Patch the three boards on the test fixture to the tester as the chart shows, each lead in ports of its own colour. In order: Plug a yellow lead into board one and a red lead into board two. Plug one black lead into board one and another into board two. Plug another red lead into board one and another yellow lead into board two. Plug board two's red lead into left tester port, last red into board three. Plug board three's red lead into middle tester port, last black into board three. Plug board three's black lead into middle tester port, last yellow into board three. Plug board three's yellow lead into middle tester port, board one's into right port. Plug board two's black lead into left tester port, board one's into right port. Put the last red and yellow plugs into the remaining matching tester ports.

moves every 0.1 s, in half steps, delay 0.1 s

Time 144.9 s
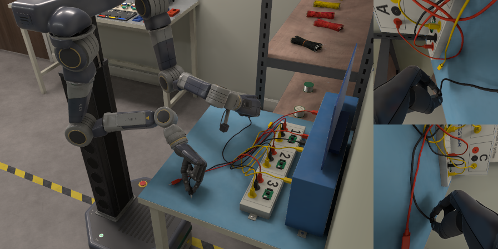C536 R495716458484573434597501478000t509537623i519555626m506545562r490542556l478542551e402691505 L550710548513571569402497521000t515464624i516442626m507455563r490458556l478458551e475689582

R532470491500472500500t505510498i500487495 L509462491504534503500
R533466493500474500500t503514496i502485494 L510464490505536502500
R532462496498474501500t501513496i502488496 L512466489505536502500
R530460500497472499500t501511497i502490497 L512466489504536503500
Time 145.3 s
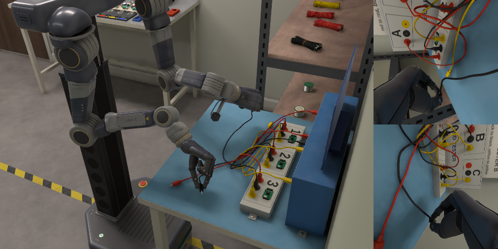C536 R503709455497573432600502498001t510534625i516555626m506545562r490543556l478542551e407691505 L553702545530569566412494546000t515464624i516442626m507455563r490457556l478458551e474690585

R526460502498472501500 L514466488504536503500
R526460502498474501500t503510497i502490496 L516466487505534502500
R529460502498474501500 L516468487505534502500t502490497
R529460502500472500500 L517470486504536503500t501491498
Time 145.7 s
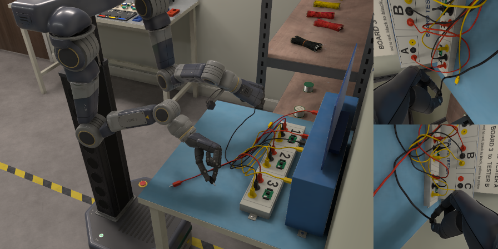C536 R509701455509572431599502516000t508535624i517555626m506545562r490543556l478542551e411692504 L556696542543568559425491565000t515464624i516442626m507455563r490457556l478458551e474690586

R530464500501472502500 L517472486504536503500t502490497
R530466500499474503500 L519476485505536504500t501490497
R532470500498474501500 L521480484505534504500t501491497
R534472499498474501500 L521484484504534503500t501490497
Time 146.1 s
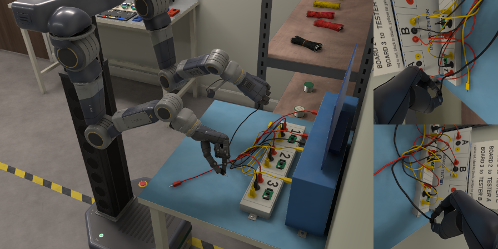C536 R518693456524572435592504538000t508535624i517555626m506545562r490543556l478542551e422691501 L562689538558568546448486585000t516463624i516442626m507455563r490457556l478458551e477689585

R535476497498474501500 L522486481504536503500t501491497
R535480497498472501500 L522488481504536503500t501490497
R537484497500472500500 L524490482504536503500e523492487
R539486497500474500500 L526494481504536503500t501488496i502511496
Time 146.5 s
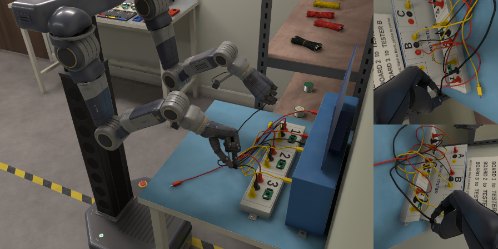C536 R526688455536571440582505556000t508535624i517555626m506545562r490543556l478542551e432689496 L567687533567568531473483595000t516463624i516442626m507455563r490457556l478458551e482688584

R543490495499474503500 L527496478504536503500t501486495i502513495
R544494494499472503500 L527498478505536502500t501488496i502511496
R544496494498472501500 L527498478505536502500t501487496i502513496
R544500494498474501500t503512497i501489496e546476479 L527500478504534503500t501489496i502511496
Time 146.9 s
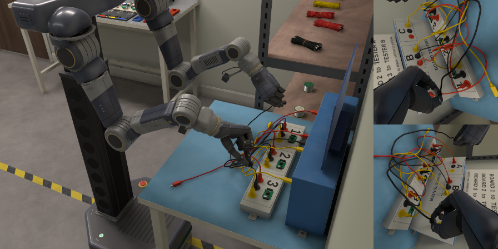C536 R537686454547572449569507572000t508535624i517555626m506545562r490543556l478542551e442685490 L574686527572568515500479598000t515463624i516442626m507455563r490457556l478458551e489685582

R546502493500474500500t503510498i501491497 L527500478504534503500t501487496i502514495
R547502494500474500500 L530500479504536503500t501492498i502509497
R547502490498474501500 L530502476504536503500
R547504490498476501500i501490496 L530502476504536503500t501490497i502510497
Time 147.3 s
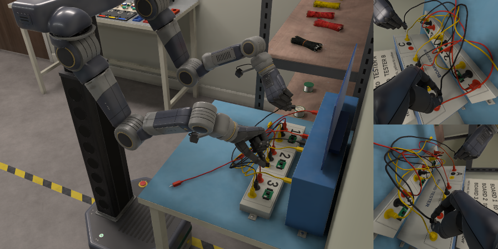C536 R546687453555572457555507583000t508535624i517555626m506545562r490543556l478542551e449681487 L580687522572569500523476594000t515463624i516442626m507455563r490457556l478458551e496681580

R543508487500482500500 L535504476504532503500t501491497i501509497
R536510487500490500500 L537508477504526503500t501490497i501510497
R528510489 L534512479501516502500t501491497i501509497
R518508492 L526512485
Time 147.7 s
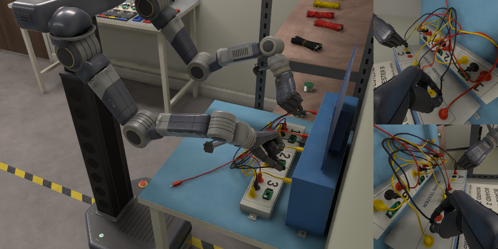C536 R557689450559572465543509590000t508535624i517555626m506545562r490543556l478542551e458673480 L589689515568571484546474585000t516463624i516441626m507455563r490457556l478458551e508672577

R507504496 L515506494
R500498500
hold
hold
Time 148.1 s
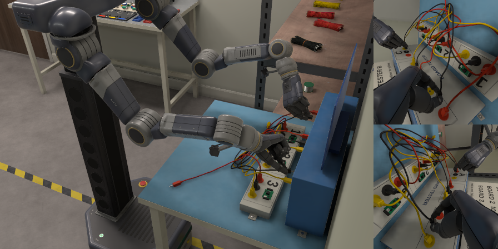C536 R559690449560572465543508590000t508535624i517555626m506545562r490543556l478542551e459672480 L592690514568571483547475584000t516463624i516441626m507455563r490457556l478458551e509671577

L503500496
L507500492
L509500491
L506500494
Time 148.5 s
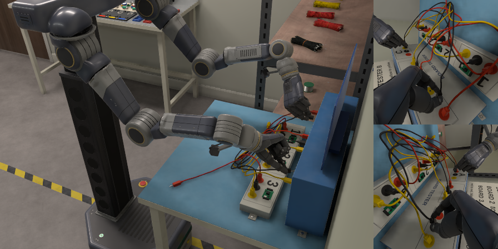C536 R559690449560572465543508590000t508535624i517555626m506545562r490543556l478542551e459672480 L593690513568571483547475584000t516463624i516441626m507455563r490457556l478458551e510670576

L503498498
Li501510497
Lt500489497i502512496
Lt499487496i502514495
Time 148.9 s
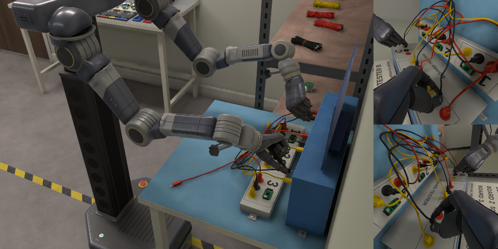C536 R559690449560572465543508590000t508535624i517555626m506545562r490543556l478542551e459672480 L594690512568571483547475584000t517463624i516441626m507455563r490457556l478458551e510669576

Lt500482493i503519492
L505498502t502470485i506531484m500500501r500500501l500500501
L509496504t505459475i510541474
L514496504i509541473
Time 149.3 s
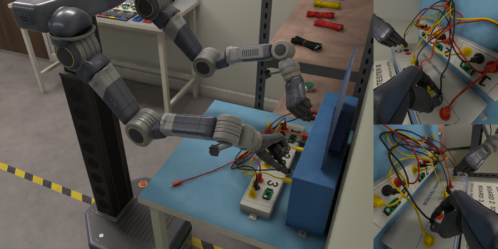C536 R559690449560572465543508590000t508535624i517555626m506545562r490543556l478542551e459672480 L594690512568571483547475584000t517462624i516442625m507455563r490457556l478458551e511668575

L515498503r500499499l500500499
L516496505t504462477i510543472m500500499
L520496503
L522496499t503464478i509545471
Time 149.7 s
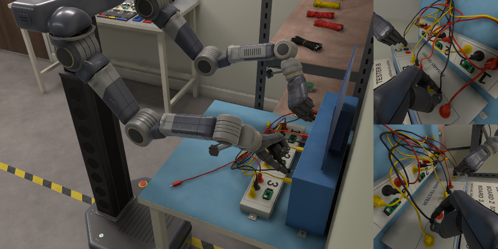C536 R559690449560572465543508590000t508535624i517555626m506545562r490543556l478542551e459672480 L596690512567572483548475584000t517458623i516439626m507455563r490457556l478458551e513666575

L524496498
hold
Lt505463477i509545472
hold
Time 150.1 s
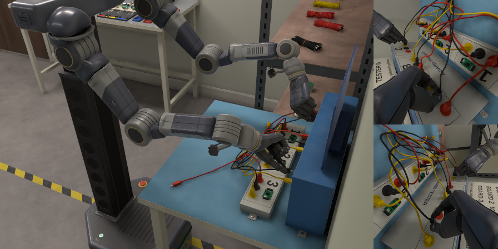C536 R559690449560572465543508590000t508535624i517555626m506545562r490543556l478542551e459672480 L597690512567572483548475584000t517458622i516439626m507455563r490457556l478458551e514665575

hold
L506500499t502480491i504526490
L498500497t500501500i500501500
L498498497t500501500i501498500
Lt501501499i501496500
